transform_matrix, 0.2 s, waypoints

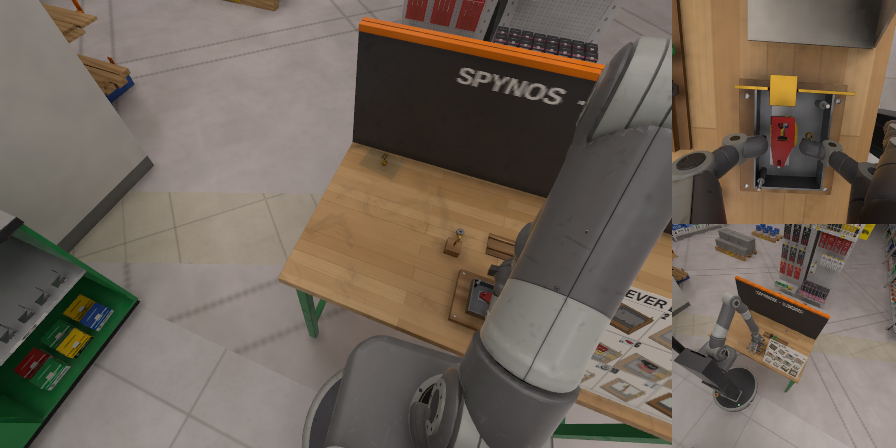R 412 -165 904, -1 -13 -99, -100 9 0, 37, tips 0 -31 158, 30 124 157, 0 29 160, -30 125 157. Base. Head 17 58. Camera 7 177 1735, 51 16 -84, 29 -96 0
matrix: -0.089 -0.996 -0.012 0.412 -0.987 0.090 -0.131 -0.165 0.132 0.001 -0.991 0.904; gripper: 0.037; thumb: 0.000 -0.031 0.158; index: 0.030 0.124 0.157; middle: 0.000 0.029 0.160; ring: -0.030 0.125 0.157
base: 0.000 0.000 0.000
head: 0.297 1.004

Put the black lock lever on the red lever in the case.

matrix: -0.072 -0.997 -0.010 0.414 -0.989 0.072 -0.132 -0.166 0.132 0.001 -0.991 0.923; ring: -0.030 0.124 0.157
